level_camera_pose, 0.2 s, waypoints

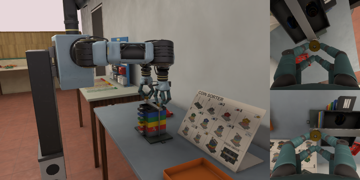R 147 347 1041, 0 100 0, -43 0 90, 21, tips 20 -18 130, 19 20 131, -19 5 125, -19 -5 125. L 66 348 1199, 0 100 0, -100 0 8, 20, tips 19 17 130, 19 -20 131, -19 -5 126, -19 5 126. Base. Camera 567, -1 25 97, 100 2 0
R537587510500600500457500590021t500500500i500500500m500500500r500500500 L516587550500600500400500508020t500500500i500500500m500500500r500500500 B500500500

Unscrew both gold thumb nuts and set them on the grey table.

R535587512500600500416500554006t499535478i500450459m500467471r500533471 L514587549500600500411500455005t500464478i500550459m500535468r500465468
